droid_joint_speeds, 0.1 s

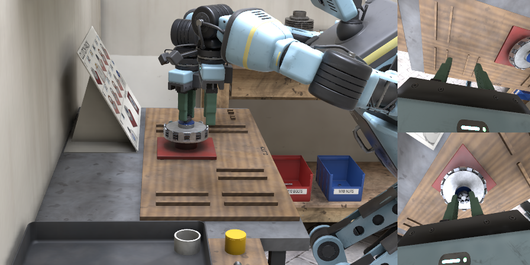R joints 139 -4 -91 58 -78 95 -85, 581 57 890, 0 0 -100, -55 -83 0, 25. L joints 150 48 -93 93 106 -103 46, 542 286 956, 1 0 -100, 0 -100 0, 52. Torso joints 255. Base. Camera 666 1685 1374, -7 -95 -31, -100 6 3

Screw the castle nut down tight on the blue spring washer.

[0.04, 0.00, -0.08, 0.00, 0.08, -0.05, 2.06, 0.92, 0.00, 0.00, 0.00, 0.00, 0.00, 0.00, 0.00, 0.52, 0.000, 0.000, 0.000, 0.00]
